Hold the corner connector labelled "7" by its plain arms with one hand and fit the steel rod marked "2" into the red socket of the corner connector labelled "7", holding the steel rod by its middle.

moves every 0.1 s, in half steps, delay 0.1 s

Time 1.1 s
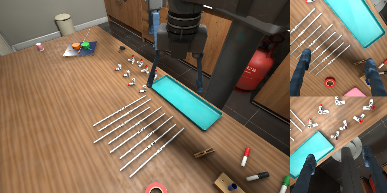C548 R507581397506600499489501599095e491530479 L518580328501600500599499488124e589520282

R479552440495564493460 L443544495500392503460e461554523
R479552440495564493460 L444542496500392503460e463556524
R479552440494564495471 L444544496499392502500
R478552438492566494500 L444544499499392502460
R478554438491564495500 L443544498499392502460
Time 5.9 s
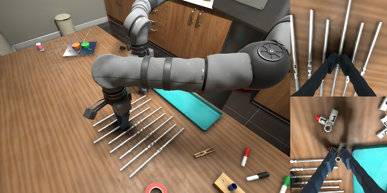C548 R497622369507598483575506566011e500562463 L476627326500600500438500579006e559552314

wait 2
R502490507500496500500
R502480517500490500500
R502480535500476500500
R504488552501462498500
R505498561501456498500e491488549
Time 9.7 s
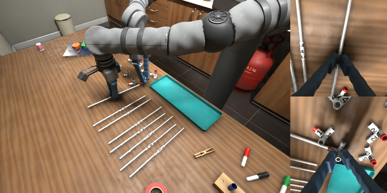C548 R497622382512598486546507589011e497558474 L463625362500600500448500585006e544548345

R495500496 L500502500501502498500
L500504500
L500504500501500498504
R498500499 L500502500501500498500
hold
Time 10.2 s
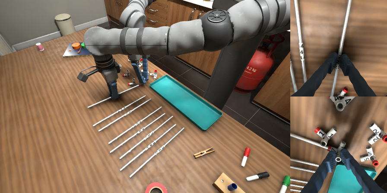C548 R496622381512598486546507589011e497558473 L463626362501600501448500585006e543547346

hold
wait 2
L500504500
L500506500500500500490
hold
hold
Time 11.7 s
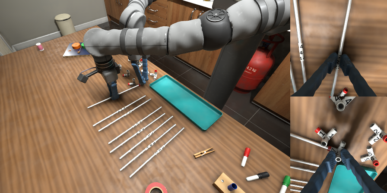C548 R495622381512598486546507589011e497558473 L463626362501600501448500585006e543547347

L508506506
R496508499500500503500 L508506509501500498500
L510508510
L511508512
R496508499497502503500 L510510510503500497500
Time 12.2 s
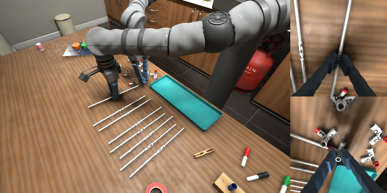C548 R495622381511598486546508589011e498559473 L464626362500600500448500586006e544548344

R494510501 L510512510
L511514512
R493510499 L513516513
L513516513
R493510499497500503500 L516516515504498495500
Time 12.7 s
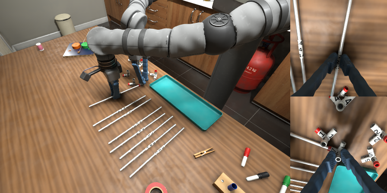C548 R495622381510598485546509588011e498559474 L464626363500600500448500586006e544549343

L517518517
L520518516
R491510498500502503500 L522518518
L523518519
L524518522
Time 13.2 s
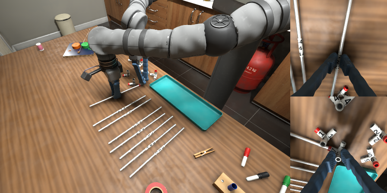C548 R496622381510598484546509588011e498559474 L465626363500600500448500585006e545549342

L524518522
L522518520
hold
hold
R488510496497500503500
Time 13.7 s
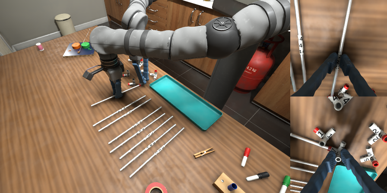C548 R496622381510598485546509588011e498559474 L466626364500600500448500585006e546550340

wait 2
L513516513
R488510496499500502500 L507514508
R491508495500500500500 L500508503503500497500
R493506497501498498500 L497504497501500498500
R495504496503498497500 L494502495500500500500
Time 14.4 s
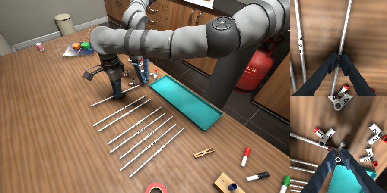C548 R496622381510598485546508588011e498559474 L466626364500600500448500585006e545550341

L492502494
R500504500503500497500 L492502494
R502504501504500495500 L492502494499500502500
hold
hold
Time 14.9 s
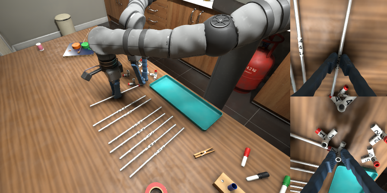C548 R495622381512598487546506589011e497558472 L465626363500600500448500585006e545549342

R506502502 L497502495
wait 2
R504502501499500502500 L501502498
R504500501497500503510 L506502499500500500510
L504502501500500500507
hold
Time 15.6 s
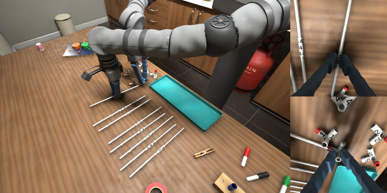C548 R495622381512598486546507589011e497558473 L465626363500600500448500586006e545549341

hold
hold
hold
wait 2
R500498500 L503500497
R500488500 L503490497
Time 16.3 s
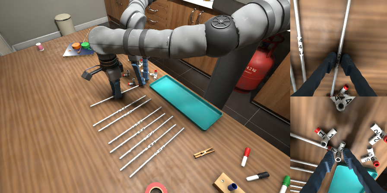C548 R496622381511598486546507589021e497558473 L466626364500600500448500586013e545549341

R500472500 L501476498
R500450500 L500452500
R500432500e487470500 L500432500
R500410500e486458499 L500408500
R500396500501500498539 L500394500500500500540
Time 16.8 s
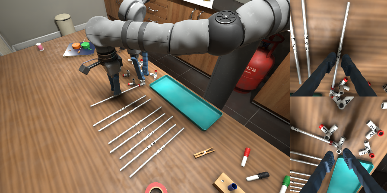C548 R496613381511598486546508589021e496554473 L466617363500600500448500586014e545546338

R500392500 L500392500500498500540
R500400500 L500402500501500498540
R502424501 L500424500500500497540
R500448500 L500448500500500497540
R500472500500500500500 L500472500500500500528
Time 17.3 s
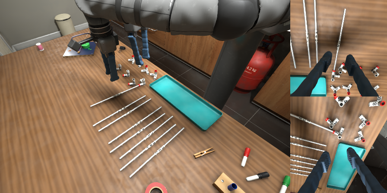C548 R496592381511598486546507589053e492542472 L466597363500600500448500585045e544533334

L500488500500500500500
hold
hold
hold
hold
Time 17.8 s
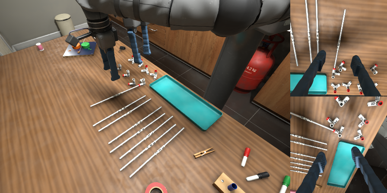C548 R496590381511598486546507589060e492540472 L466594363500600500448500585060e544531334

hold
hold
hold
hold
hold
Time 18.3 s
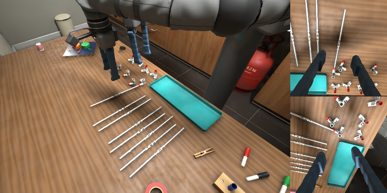C548 R496590381511598486546507589060e492540472 L466594363500600500448500585060e544531334

hold
